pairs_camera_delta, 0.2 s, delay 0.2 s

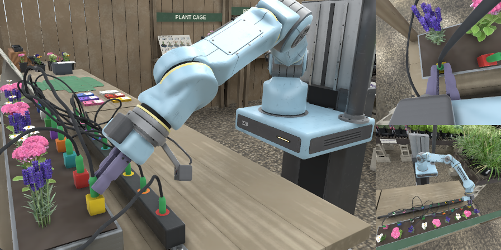R -123 82 466, -62 77 -15, -49 -23 84, 10. Base. Camera 352, 0 -95 -30

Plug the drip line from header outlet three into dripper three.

position x=+0 y=-2 z=-1 rotation rx=-0.2 ry=-0.2 rz=+0.5 grip=+30 | base forward=+0 left=+0 turn_left=+0.0
